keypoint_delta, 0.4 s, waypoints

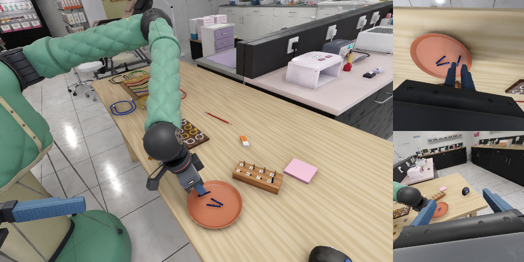R -162 210 103, 93 22 29, 31 -8 -95, 110. L -37 469 384, 31 94 12, -36 0 93, 13. Camera 511, -6 57 82, 100 10 0

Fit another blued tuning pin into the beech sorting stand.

R500500500500500501500499501 L499524499501500501501500501
